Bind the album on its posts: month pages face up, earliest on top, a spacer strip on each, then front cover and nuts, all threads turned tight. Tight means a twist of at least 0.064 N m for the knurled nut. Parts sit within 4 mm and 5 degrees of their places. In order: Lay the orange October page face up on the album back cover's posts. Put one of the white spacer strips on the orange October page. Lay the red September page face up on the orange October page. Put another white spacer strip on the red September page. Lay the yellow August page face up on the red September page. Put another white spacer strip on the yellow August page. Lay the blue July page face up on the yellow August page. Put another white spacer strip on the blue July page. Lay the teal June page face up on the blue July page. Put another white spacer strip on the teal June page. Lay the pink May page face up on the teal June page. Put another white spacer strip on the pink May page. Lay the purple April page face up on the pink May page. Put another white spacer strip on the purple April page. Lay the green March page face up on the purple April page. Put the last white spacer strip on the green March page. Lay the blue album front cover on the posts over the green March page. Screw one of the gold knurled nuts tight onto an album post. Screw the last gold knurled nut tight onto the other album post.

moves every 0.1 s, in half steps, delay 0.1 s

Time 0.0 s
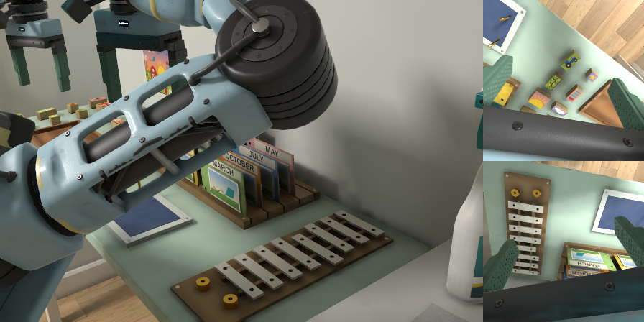C523 R465553427500600499415501552110e508527370 L400563503501600500415501553110e325526504

hold
R500494500e507516519 L500494500e505514509
R499480498e513530541 L501478497e514530520
R500464500e508508533 L502462499e522530522
R500454500e498474513 L500452500502500499500e526522517
R499450498e496458500 L499450498e525512511
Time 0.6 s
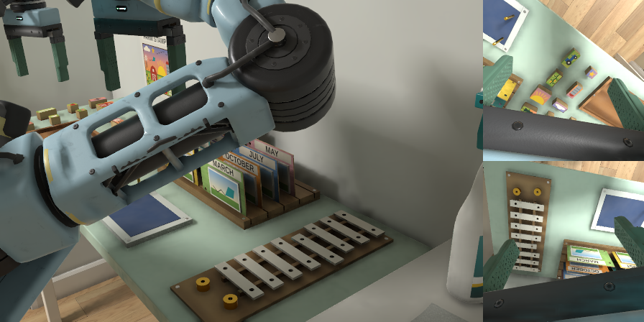C523 R465547427500600500415500552110e510530376 L400557503501600500415501553110e328531507

R499456498e495456496 L500458500e518492503
R501468502e497462495 L501472502498500501500e506478499
R502486503e500478496 L501488502e502482499
hold
hold
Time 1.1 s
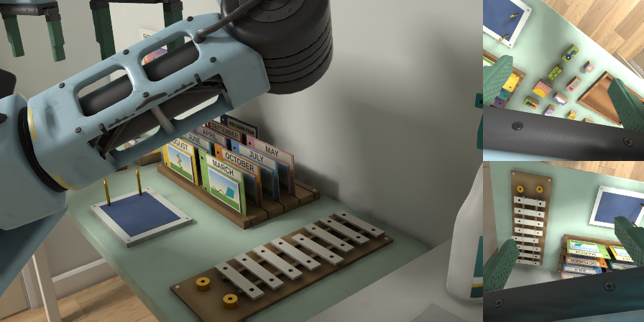C523 R465539427500600499415500552110e509520375 L400549503501600500415501553110e332529508

hold
hold
hold
R500500500 B503503494
B510509481
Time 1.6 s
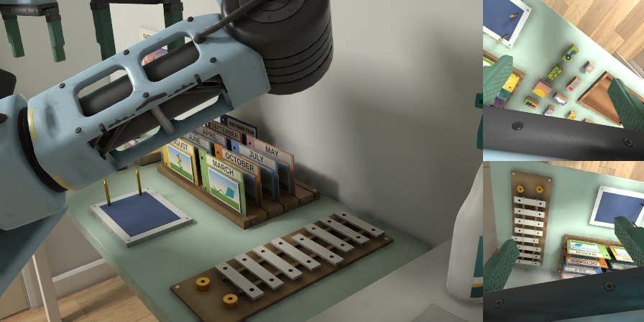C523 R465539427500600500415500552110e509520375 L400549503501600500415501553110e332529508

B519516465
B527522452
B533527441
B536530435
B537530434
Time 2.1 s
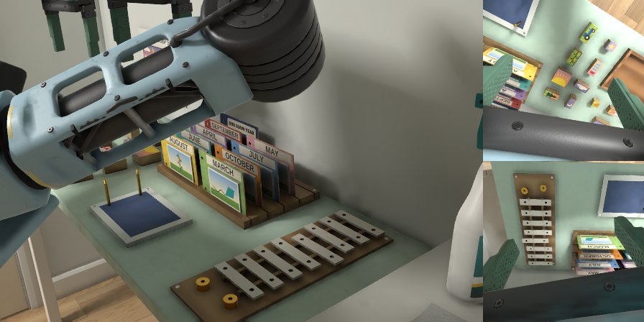C523 R470539427500600500425500566110e506520370 L419549513501600500425501566110e349529527

B535528436
B531525443
B525521454
B518515467
B510508482
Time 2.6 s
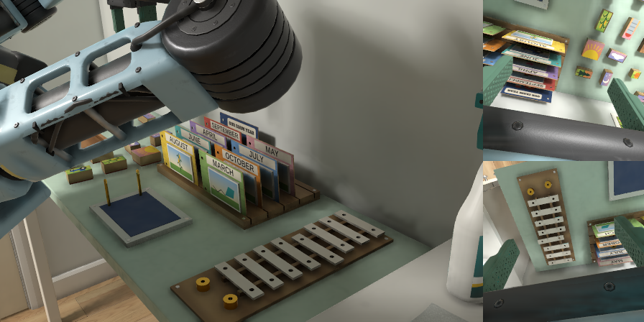C523 R477539427500600499441501581110e497520362 L446549522500600499442501581110e385529553

hold
hold
hold
hold
hold
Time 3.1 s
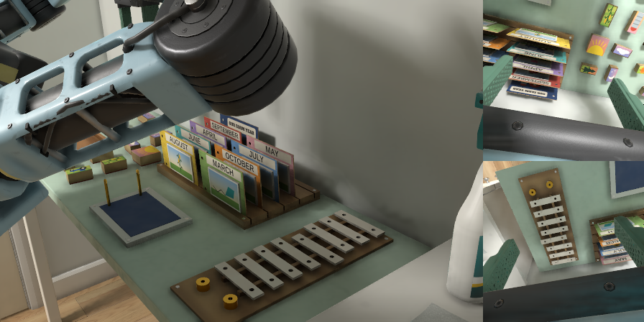C523 R477539426500600500442500581110e497520361 L447548521501600500443501582110e386529553

hold
hold
R493516504500508500500 L504504495498496501460
R486536511500516500500 L513510490496490500460e502492496
R477558516500526500500 L524520481494480501460e503486493
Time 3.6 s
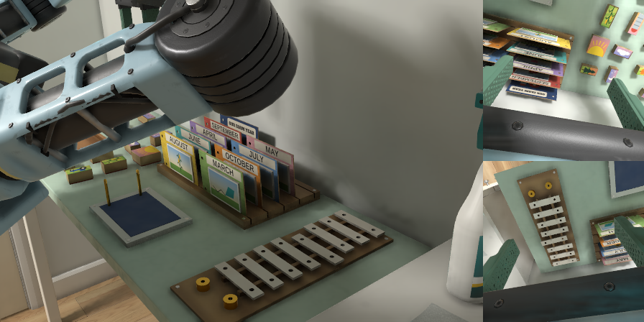C523 R476541427500600499446501584110e497520361 L448549521500600498441501581102e386529553

R470572520500534500500 L530526473491472501460e508484490
R468578521500536500500 L536532467487468501460e516490488
R469578523500536500500 L539532467487466501460
R468578524501538502500 L540532466487466501473
R466576525503538501500e507510524 L542534465487466501500
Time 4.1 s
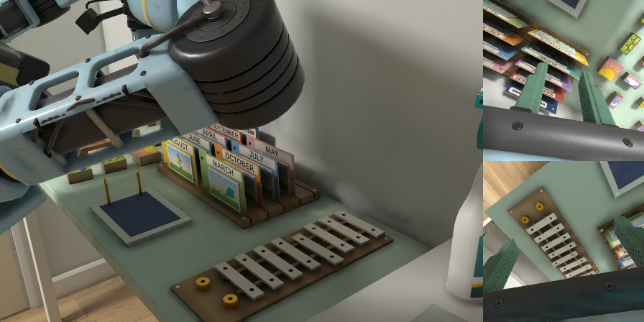C523 R468562433500600499475501597110e499524365 L457557513501599488421508560030e390527551

R467574527500536500500 L541534464487466501500
R467568531500536500500 L541534464487464501500
R468564536501538502500 L542534465487464501500
R468558540503538501500 L543534467487466501500
R467554546502538499500 L542532465487466501500
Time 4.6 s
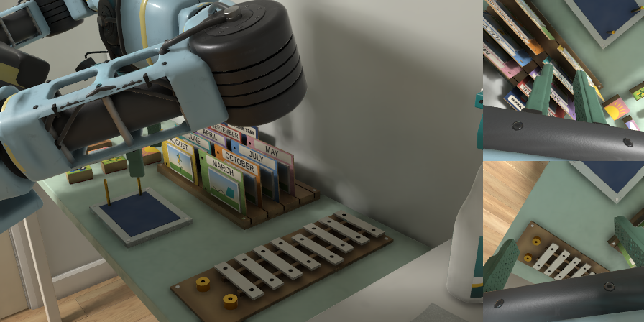C523 R459581441500600499511501599110e502528376 L469566503504597476405512530024e398532547

R468550552500538500500e497504572 L541532464487466501500e521514488
R468544556500538500500e493504574 L540534466488466500500
R468540559500536500500e488504577 L540534466488466500500
R468534563501536502500 L543532467487464501500
R468528571503538501500 L543532467487464501500
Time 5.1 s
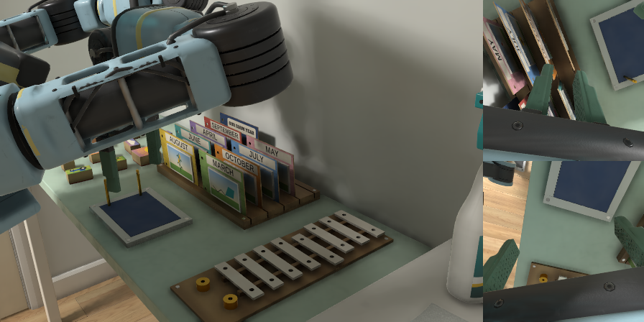C523 R450594457500600499545501589110e500530396 L481575494512594467401511495024e404537543

R468524575502538499500 L543532467487466501500
R467520578500538500500 L543532467487466501500
R468520580500538500500 L543534467487466501500
R471518576502534499500 L541532468488466500500
R476514561502528499500e467502555 L540530469488466500500e517514482
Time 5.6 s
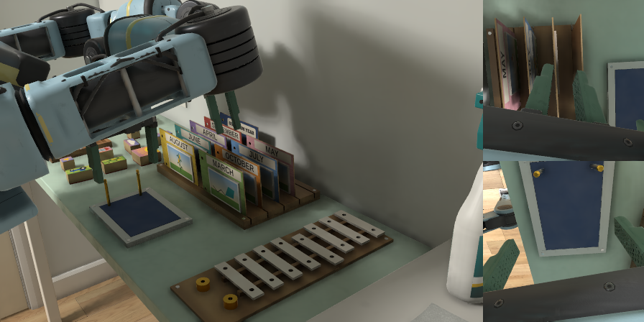C523 R441600478500600499574501567110e493533419 L493585484522590461408506462024e410543538

R482508544501520502500 L537526473488470500500e516510484
R490504522503510501500 L527520479491478501500
L516512488496486500500
L508504493
hold
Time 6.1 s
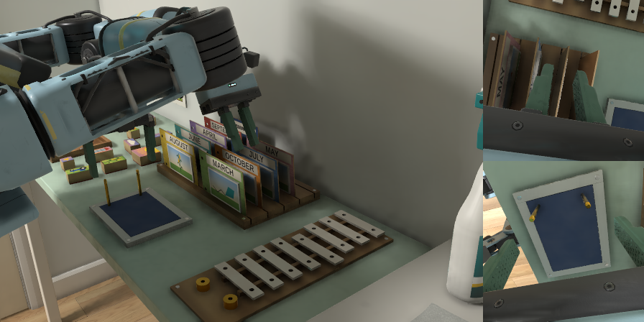C523 R438602486500600500582500557110e487534427 L500590479530587460418502443024e414546534

hold
hold
L500508500
L499520498
L499532498
L500536500
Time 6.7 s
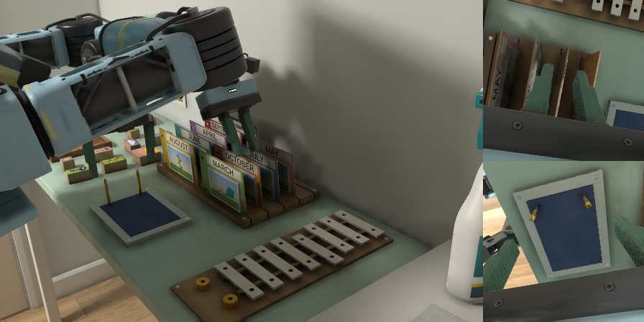C523 R438602486500600500582500558110e487534427 L500593478530587460418502443024e414548534

L500530500
L500518500
L500508500
hold
hold
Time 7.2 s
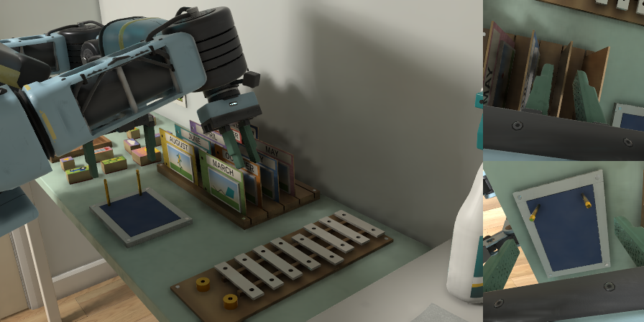C523 R438602486500600500582500558110e487534427 L500599478530587460418502443024e414551534

hold
L500500500500500500494
hold
L500500500500500500494
hold
L500500500500500500496
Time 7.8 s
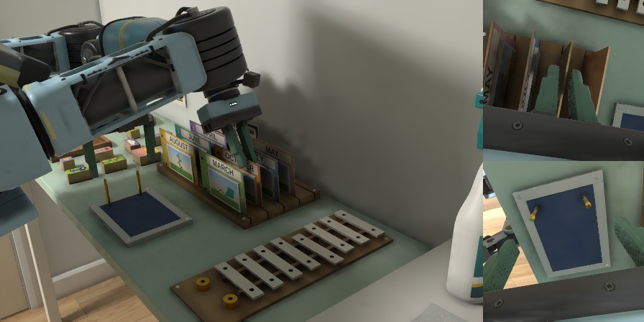C523 R438602486500600500582500558110e487534427 L500599478530587460418502443012e414551534

hold
L500500500500500500497
hold
hold
hold
L500500500500500500497
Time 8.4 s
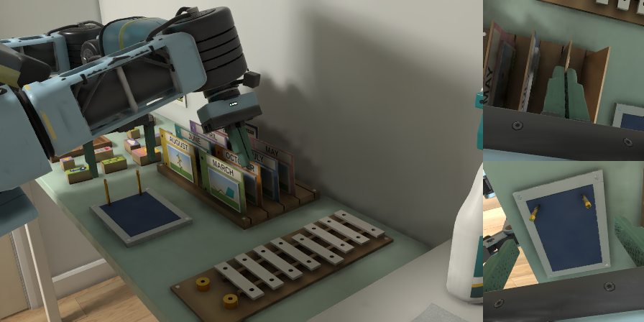C523 R438602486500600500582500558110e487534427 L500599478530587461418502443001e414551534

hold
hold
hold
R501494502501500497500 L500496500
R503482505503498489500 L500490500
R504466507507496480500 L500474500
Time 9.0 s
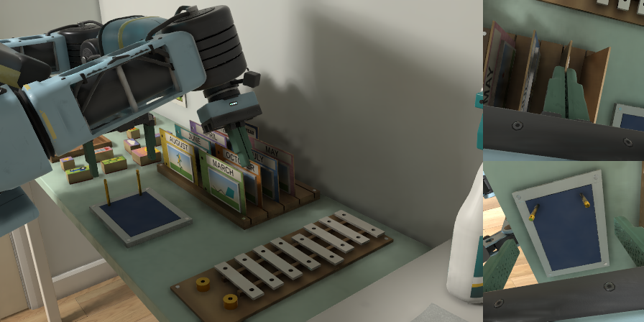C523 R439601486502600501582498558110e487534427 L500599478530587461418502442001e414551534

R503454510509494472500 L500456500
R506446510511492468500 L500438500e499464498
R507442512512492465500 L499420498e500456496
R507442512512492465500 L499412498e499452494
R505442513512492465500 L499410498e499450491
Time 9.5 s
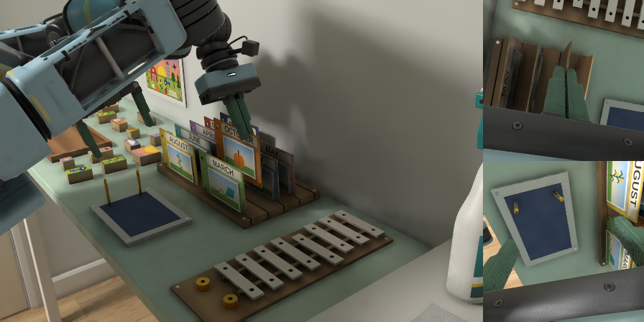C523 R440587489530595511573470561110e480520430 L500582478530587460418502443001e414544533

R504448511512494469500 L493418509496498505500
R504460507509496476500 L482432525490494511500
R502476503505498485500 L473454540484490519500
R500490504501498495500 L465478551479486524500
R501498502 L463492555478486525500
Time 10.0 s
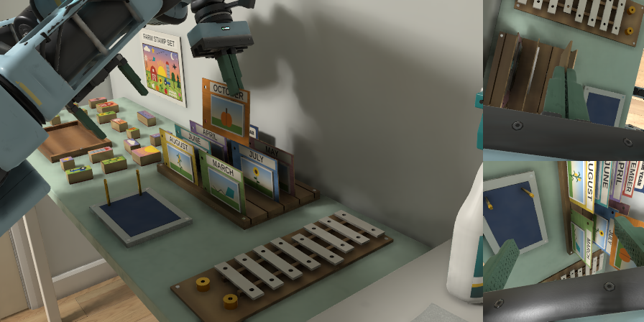C523 R441576491549585520561450561110e471509432 L495564484524586454422489439001e412535534

L459496553476486526500
L458500539476490526500
L457504519474496527500e484518519
Re497496499 L457512498472502524500
L456516485471504522500
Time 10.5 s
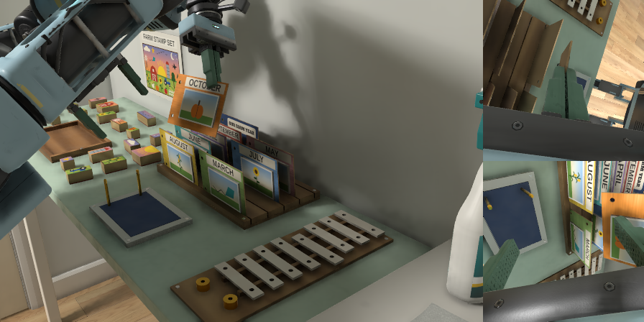C523 R441577491549585520561450562110e471509432 L484565494508577436434456439001e406540541

L457516475470508520500
L455524471468508521500
L456520470468508521500
L456518470470510520500
L458516474471508518500
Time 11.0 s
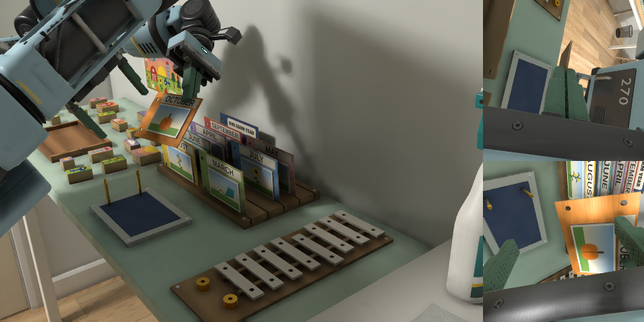C523 R441576491549585520561450562110e471508432 L472570487489555417442429460001e403552545

L461516474473508516500
L470512481479506515500
L480508486486504511500
L489504493491502505500
L496502498497502502500
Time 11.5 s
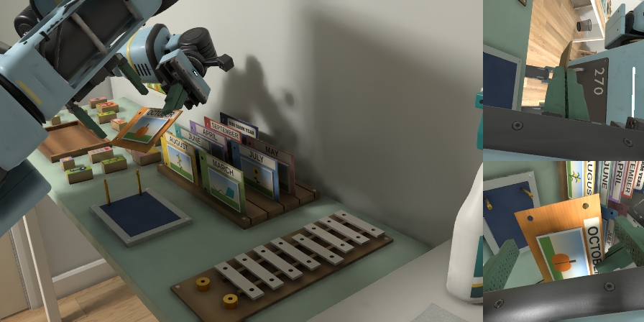C523 R441576491549585520561450561110e471508432 L464573482478535409451416479001e400563546

L500500500
hold
hold
R502508499
R505518497
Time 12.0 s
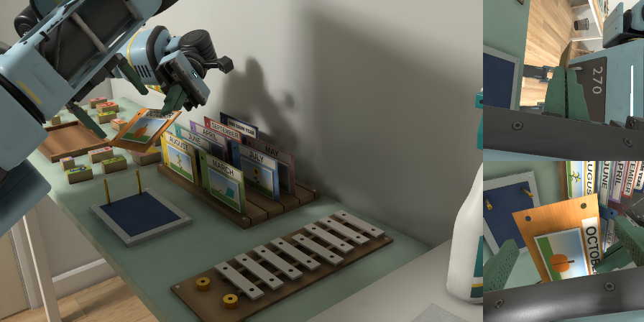C523 R441576491549585520561450561110e471508432 L463573482478534409451415480001e400564546

R511526498
R513530502500498500500
R511526503
R508516502
R504506502
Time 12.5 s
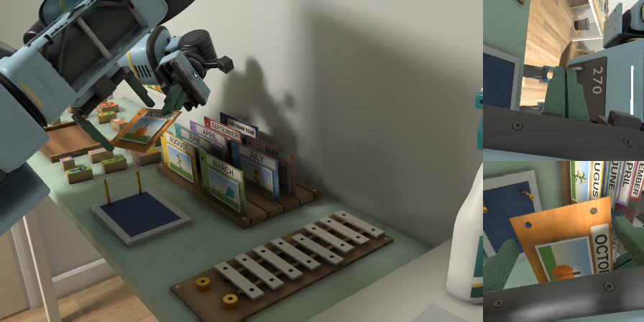C523 R444583491549585520561450562110e473511432 L463573482478535409451415480001e401564546

hold
hold
R500500500500500500494
hold
R500500500500500500494
R499500498500500500494
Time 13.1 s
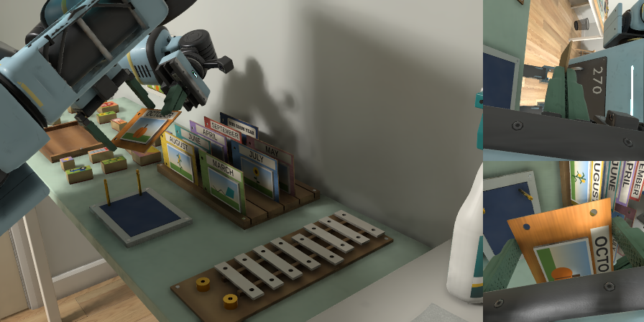C523 R444583491549585520561450562104e473512432 L463573482478535409451415480001e400564546

hold
R500500500500500500494
hold
hold
L500500500500500500523
hold
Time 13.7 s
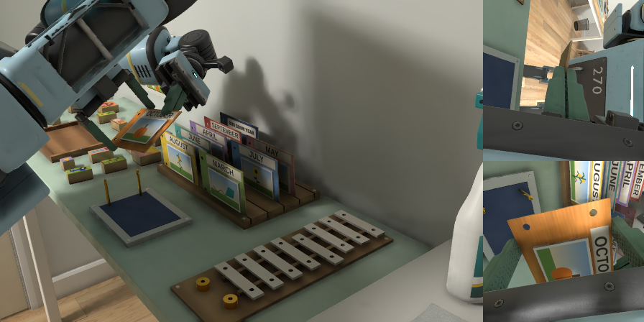C523 R444584491549585520560450562103e473512432 L463573482478534409451415480002e400564546

hold
hold
L502496511
L506490525
R499504498499500503500 L511486545505498497500
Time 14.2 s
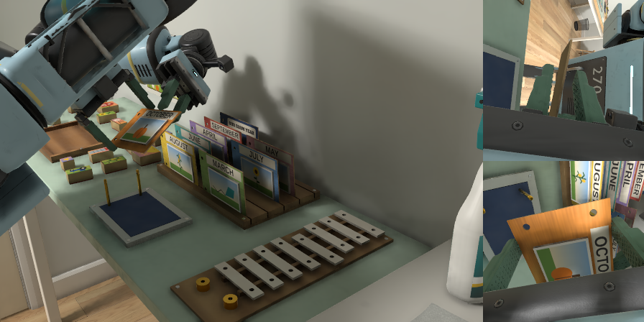C523 R444584491549585520561450562103e473512432 L464572484478534409451415480023e400563546

R498510497498502508500 L516486565512496493500
R494518494493504516500 L517492571521494488500
R490528492491506524500 L513502560527492484500
R488536488491506531500 L509506550532492483500
R487540487488506535500 L509506546534490482500
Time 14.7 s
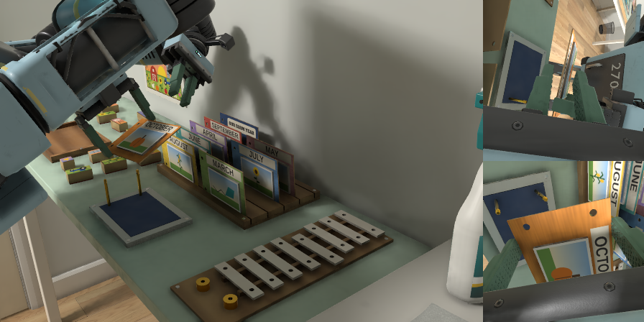C523 R443589490537592514569463562103e476516432 L467571500487551415444426463023e399556548

R486540485486506534500 L512506547533490480500
R486540485487508533500 L511508549531490481500e475466517
R487544487489508532500 L509506541527492484500
R488552488491506528500 L505502532522494487500
R493546492492504519500 L505502520515496493500
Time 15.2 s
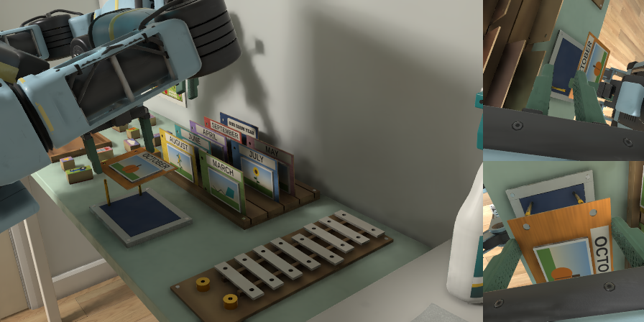C523 R439600486506600502580494559103e486530428 L470572512504574433438449440023e393548553

R498530497
R499516498499500503500
hold
hold
hold
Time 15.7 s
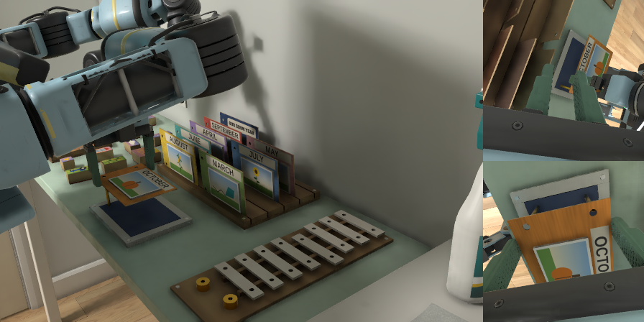C523 R438606485500600500581500559103e488537427 L470572513507577436438453437023e392547553

R501504502499500498500
R501508502
R501514502
R500518500
R500516500
R500512500
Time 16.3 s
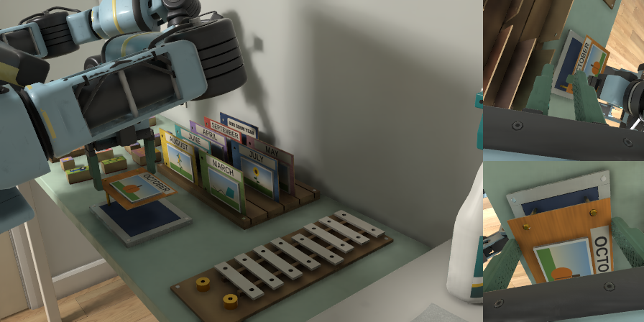C523 R438609485500600499581500559103e488538428 L470572513506577436438453437023e392547553

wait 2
R500500500
hold
R500502500
R500508500
R500520500
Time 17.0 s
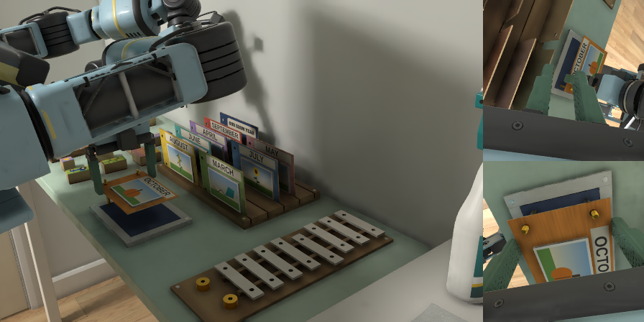C523 R438611485500600499581500559103e488539428 L470572513506577436438453437023e392547553

R500536500e497514507
R500544500e497516507
R500538500
R500526500502500499500
R500512500
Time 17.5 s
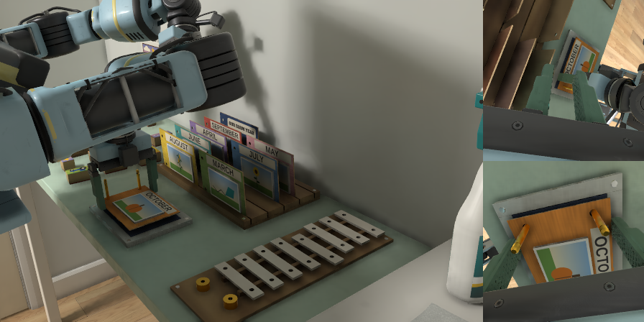C523 R438620485500600499581500559103e487543430 L470572513506577436438453437023e392547553

hold
hold
R500500500500500500510
hold
hold
